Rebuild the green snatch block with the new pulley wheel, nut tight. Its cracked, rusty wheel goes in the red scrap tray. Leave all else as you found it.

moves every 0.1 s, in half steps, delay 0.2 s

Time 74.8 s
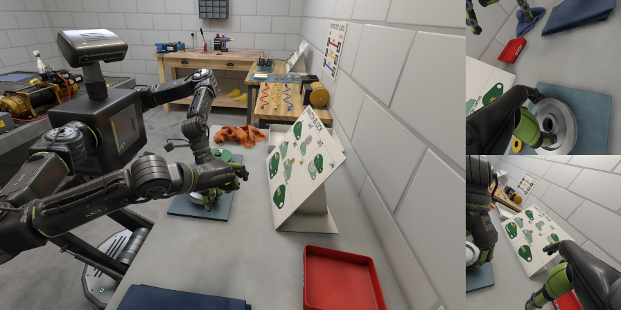C530 R497602373536589527572455553096t515488623i524605624m506606625r490540566l478539560e395590328 L480634416490599511435485574062t514494625i524417625m505418625r490459558l479460553e472564504

Le494484494
L498484501r500499499l500499499
hold
hold
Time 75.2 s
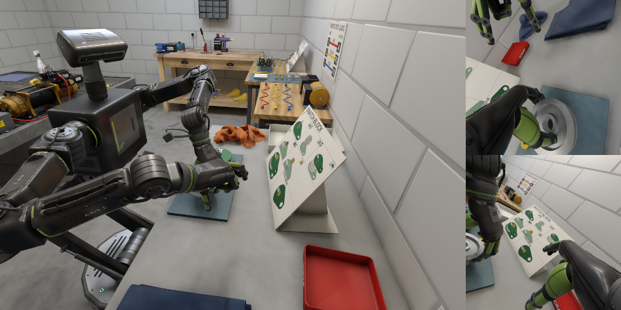C530 R497602373536589527572455553096t515488623i524605624m506606625r490540566l478539560e395590328 L480627416490599512435484574062t514494625i524417625m506418625r490459557l478459551e470560505

hold
L499492503
hold
L500482507
L500466519
L502452529
L504446537
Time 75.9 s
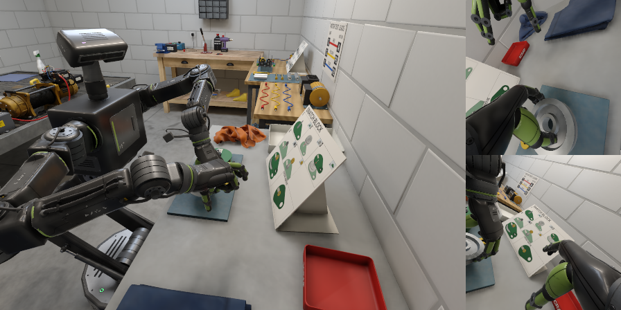C530 R497602373536589527572455553096t515488623i524605624m506606625r490540566l478539560e395590328 L480627416490599512435484574062t514494625i524417625m506418625r490458556l478458551e470560505

R496500519498496501500t500511501i500485501m500488500 L505448546
R492508545497488502500 L505456558e492482552
R488514571496480505500t500513501i500488500m500488500 L506468574503500501500e492486566
R484520592494474506500t500511500m500490500 L508480592e490494582
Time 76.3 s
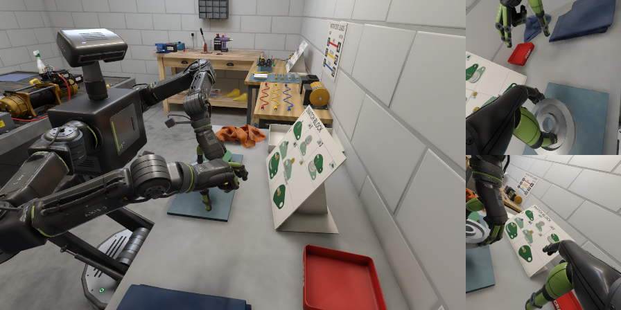C530 R497602373536589527572455553096t515488623i524604625m506606625r490540566l478539560e395590328 L481618422490599511435485574062t515494625i524417625m506418625r490458556l478458551e469556513

R483522602493470507500t500505500i500496500m500495500 L508490601502500499500e486502591
R483522605490470506500t500504500m500496500 L509494605e481508594
R480522604492470505500t500509500i499494500m500496499r500501499l501500499 L510492602502500499500t507444483i496530493r499499500e475512593
R480522604492472505500t500501500i500499500m500499500r500501500l501500500 L508492601e469514590
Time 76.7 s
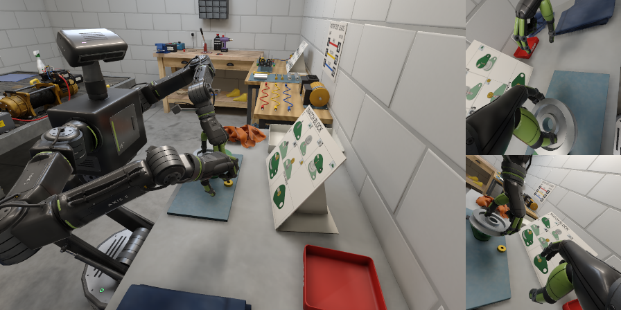C530 R494607392526592529562460568068t515505624i524588625m506589625r490540566l478539560e403591330 L483614442491599512434485574062t514494625i524417625m506418625r490458556l478458551e467555531

R482524603492472505500t500499500i500501500m500499500 L508492601e463518589
R482522603492470505500 L510492602502500499500e458522587
R483522605490470504500 L508494603503500498500t502444482m501525492e454526585
R483522605490470504500 L508494603e450528578
